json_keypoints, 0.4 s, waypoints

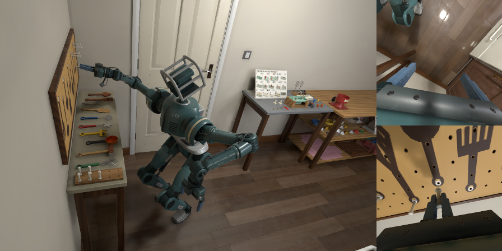R 457 -470 409, 90 -36 25, 37 93 1, 11. L 317 471 57, 0 0 -100, 0 100 0, 110. Base. Camera 907 923 961, -61 -58 -54, -75 64 15
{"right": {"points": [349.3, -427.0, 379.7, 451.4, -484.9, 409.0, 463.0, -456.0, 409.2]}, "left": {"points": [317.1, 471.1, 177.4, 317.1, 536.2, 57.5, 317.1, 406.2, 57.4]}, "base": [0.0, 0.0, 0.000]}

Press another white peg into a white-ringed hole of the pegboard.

{"right": {"points": [364.6, -431.0, 379.3, 468.8, -483.8, 408.6, 476.3, -465.1, 408.8]}, "left": {"points": [317.3, 471.4, 177.7, 317.3, 536.5, 57.7, 317.3, 406.5, 57.6]}, "base": [0.1, 0.0, 0.000]}
